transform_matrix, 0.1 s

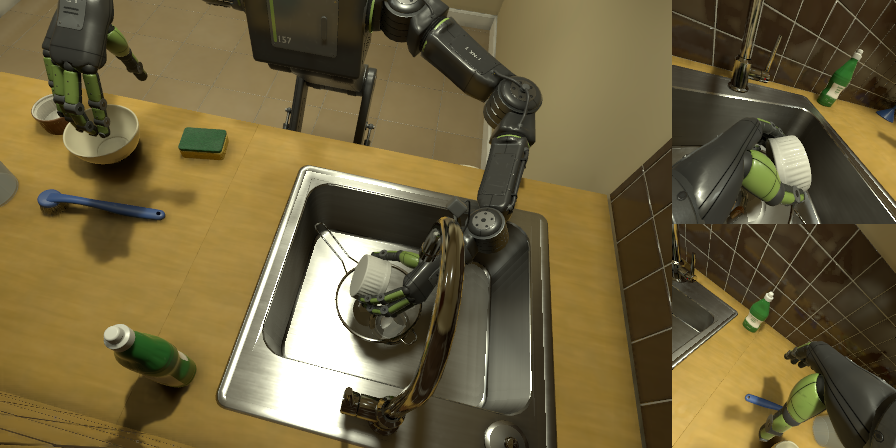R 552 -135 285, 0 0 -100, 100 0 0, 96, tips 15 -12 123, 21 106 124, 4 106 125, -13 107 122, -28 104 102. L 610 277 9, -2 -86 -51, -100 2 0, 78, tips 15 -2 125, 21 -94 126, 4 -96 125, -12 -95 121, -27 -92 108. Camera 913 259 689, -50 -10 -86, -24 97 3
right matrix: 0.000 1.000 -0.002 0.552 1.000 0.000 -0.002 -0.135 -0.002 -0.002 -1.000 0.285; gripper: 0.096; thumb: 0.015 -0.012 0.123; index: 0.021 0.106 0.124; middle: 0.004 0.106 0.125; ring: -0.013 0.107 0.122; little: -0.028 0.104 0.102
left matrix: -0.011 -1.000 -0.023 0.610 -0.506 0.025 -0.862 0.277 0.862 0.002 -0.507 0.009; gripper: 0.078; thumb: 0.015 -0.002 0.125; index: 0.021 -0.094 0.126; middle: 0.004 -0.096 0.125; ring: -0.012 -0.095 0.121; little: -0.027 -0.092 0.108

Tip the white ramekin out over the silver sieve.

right matrix: 0.000 1.000 -0.002 0.552 1.000 0.000 -0.001 -0.136 -0.001 -0.002 -1.000 0.285
left matrix: 0.002 -1.000 -0.013 0.609 -0.410 0.012 -0.912 0.281 0.912 0.007 -0.410 0.008; gripper: 0.063; thumb: 0.017 -0.047 0.118; index: 0.020 -0.068 0.125; middle: 0.005 -0.082 0.124; ring: -0.012 -0.087 0.122
